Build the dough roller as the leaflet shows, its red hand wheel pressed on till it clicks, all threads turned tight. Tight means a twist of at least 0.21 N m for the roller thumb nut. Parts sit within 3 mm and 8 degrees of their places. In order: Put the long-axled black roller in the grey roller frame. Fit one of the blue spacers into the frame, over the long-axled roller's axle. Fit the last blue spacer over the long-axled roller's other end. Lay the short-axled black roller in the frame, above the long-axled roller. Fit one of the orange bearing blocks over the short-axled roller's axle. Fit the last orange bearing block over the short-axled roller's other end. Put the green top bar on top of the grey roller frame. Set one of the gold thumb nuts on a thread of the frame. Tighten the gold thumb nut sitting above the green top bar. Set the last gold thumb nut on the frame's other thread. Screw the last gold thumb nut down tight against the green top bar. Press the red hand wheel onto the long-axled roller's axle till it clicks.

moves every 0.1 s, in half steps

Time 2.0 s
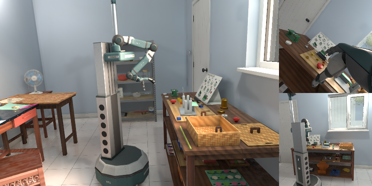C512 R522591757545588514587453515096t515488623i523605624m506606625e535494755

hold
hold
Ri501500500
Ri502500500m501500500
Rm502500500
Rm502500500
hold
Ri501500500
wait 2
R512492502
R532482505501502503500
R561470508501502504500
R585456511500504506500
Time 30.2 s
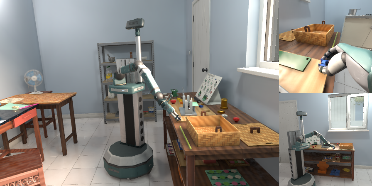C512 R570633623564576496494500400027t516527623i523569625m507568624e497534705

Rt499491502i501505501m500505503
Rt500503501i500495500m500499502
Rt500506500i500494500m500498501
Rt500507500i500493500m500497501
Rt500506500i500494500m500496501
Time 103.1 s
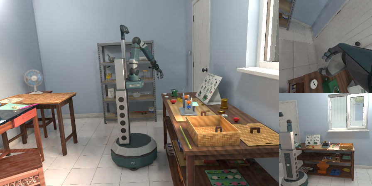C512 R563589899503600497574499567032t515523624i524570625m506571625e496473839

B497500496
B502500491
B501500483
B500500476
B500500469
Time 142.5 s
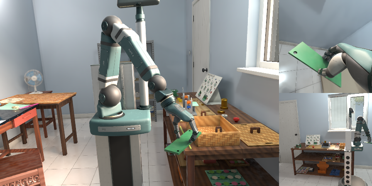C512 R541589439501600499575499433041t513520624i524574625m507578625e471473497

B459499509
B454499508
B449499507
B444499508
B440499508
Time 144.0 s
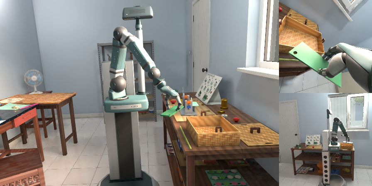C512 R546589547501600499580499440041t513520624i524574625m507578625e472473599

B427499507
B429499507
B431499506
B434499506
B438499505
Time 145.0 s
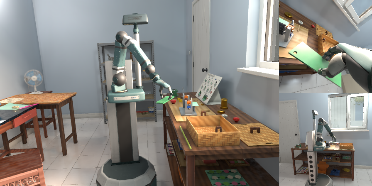C512 R545589617501600499583499444041t513520624i524574625m507578625e468473665

B465500504
B471500503
B478500503
B484500502
B490500502
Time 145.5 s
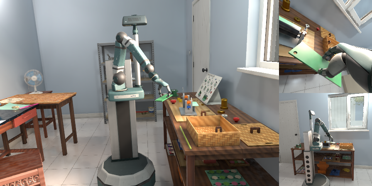C512 R544589632501600499583499444041t513520624i524574625m507578625e467473680

B495500502
B499500510
B501500525
B501500542
R501498503 B500500556
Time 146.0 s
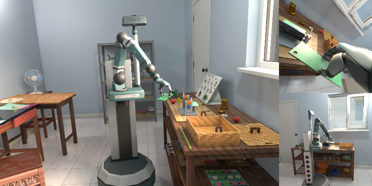C512 R549589639501600499587499450041t513520624i524574625m507578625e468473682

B500500565
R499498502 B500500570
B500500569
B500500565
B500500555
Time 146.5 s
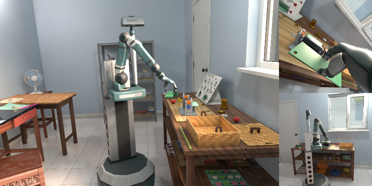C512 R561589665501600500596499473041t513520624i524574625m507578625e473473686

B500500542
B500500526
hold
R499498497
hold
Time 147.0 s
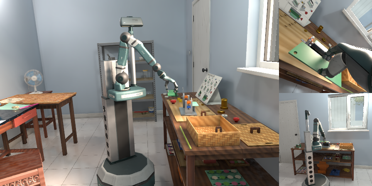C512 R564589674501600500598499481041t513520624i524574625m507578625e474473688

R500498500
hold
hold
R520496498
R546492497
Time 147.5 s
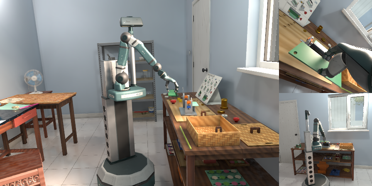C512 R567588673501600500598499481041t513520624i524574625m507578625e475474688

R576490495502500501500
R596488493
R606488492503500499500
R606490494
R586504496
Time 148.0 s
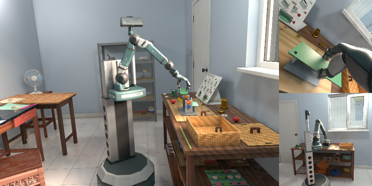C512 R593586672500600502598500481041t513520624i524574625m507578625e493479685

R562516498501500498500
R534520499
R513518500
R500510500
R497504501
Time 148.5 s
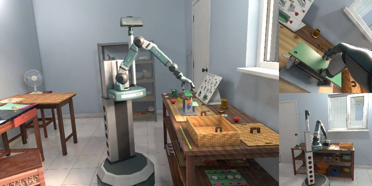C512 R599591672501600502598499481041t513520624i524574625m507578625e502483684

hold
hold
hold
R498506499
R498514499501500498500
R498520499
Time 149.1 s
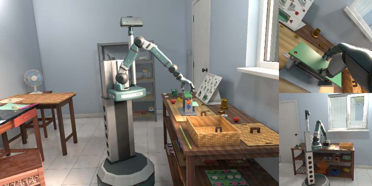C512 R599593672502600502598499481041t513520624i524574625m507578625e502484684

R500520500
R500522500
R500522500
R498520499
R498514499
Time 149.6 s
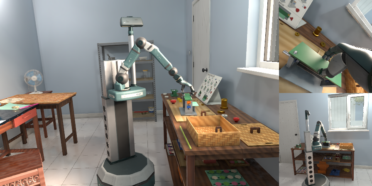C512 R599599672502600502598499481041t513520624i524574625m507578625e506486683

R500506500500500500500
hold
hold
R499500502t504528492
Rt504522494i499491498m499488497
Rt502505499i499502500m500499499
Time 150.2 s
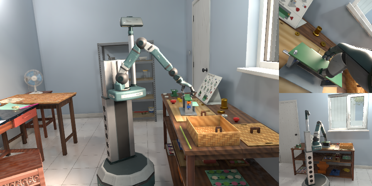C512 R599600672502600502598499481041t514520624i524574625m507578625e507486683

Rt502487500i500513500m500510500
Rt502483500i500516500m500513500
Rt501481500
R498500499t500491500i500506500
Rm500501500
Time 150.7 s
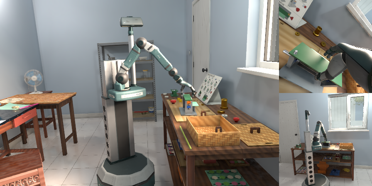C512 R599600672502600502598499481073t515503624i524590625m507591625e507486683

hold
R500492500t500501500
R500480500
R499466502
R499458504
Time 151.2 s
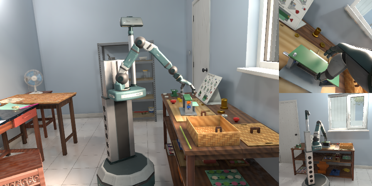C512 R599595672502600502598499481072t515503624i524591625m507590625e504485683

R499460516500496500500
R496470535500492500500
R492488561500486500500
R487506586499482502500
R480516605499478502500
